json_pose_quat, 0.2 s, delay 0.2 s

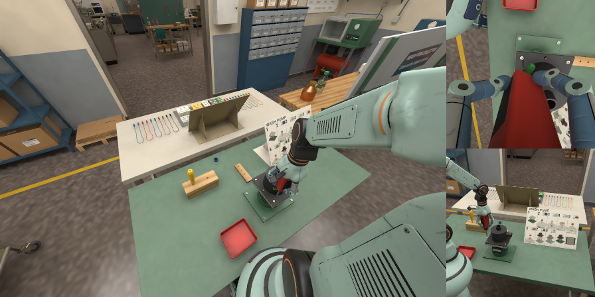R 248 -118 296, -1 -1 -100, 97 -23 0, 36, tips 0 -22 144, 25 12 145, -25 12 145. Base. Camera 45 185 790, 66 -22 -72, -31 -95 0
{"arm": {"position": [0.248, -0.118, 0.296], "rotation": [0.002, 0.785, 0.619, -0.006], "gripper": 0.036, "thumb": [0.000, -0.022, 0.144], "index": [0.025, 0.012, 0.145], "middle": [-0.025, 0.012, 0.145]}, "base": [0.000, 0.000, 0.000]}

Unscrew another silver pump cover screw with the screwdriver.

{"arm": {"position": [0.247, -0.119, 0.284], "rotation": [0.001, 0.785, 0.619, -0.004], "gripper": 0.021, "thumb": [0.000, 0.012, 0.120], "index": [-0.021, -0.012, 0.103], "middle": [0.021, -0.012, 0.103]}}
